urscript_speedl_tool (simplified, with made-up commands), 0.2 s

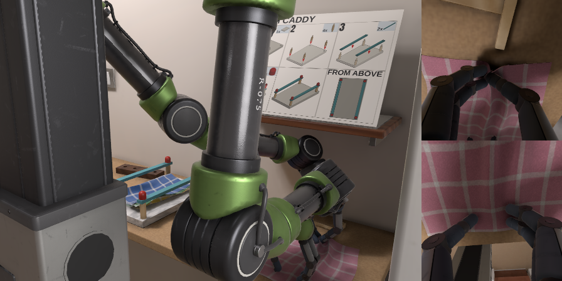R 181 482 724, 0 100 0, 81 0 -59, 42, tips 0 -30 145, 12 29 147, -12 29 147. L 300 485 871, -1 100 0, 80 0 -59, 0, tips 0 0 143, 12 -15 144, -12 -12 146. Base. Camera 501, 0 24 97, 100 -1 0

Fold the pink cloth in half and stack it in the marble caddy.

right: speedl(in_tool([0.000, -0.001, 0.016, 0.00, 0.00, 0.00]), a=5)
right: rq_move(171)
right: set_thumb([0.000, 0.000, 0.000])
right: set_index([0.000, 0.000, 0.000])
right: set_middle([0.000, 0.000, 0.000])
left: speedl(in_tool([0.000, 0.000, 0.000, 0.00, 0.00, 0.00]), a=5)
left: rq_move(254)
left: set_thumb([0.000, 0.000, 0.000])
left: set_index([0.000, 0.000, 0.000])
left: set_middle([0.000, 0.000, 0.000])
set_base([0.000, 0.000, 0.00])
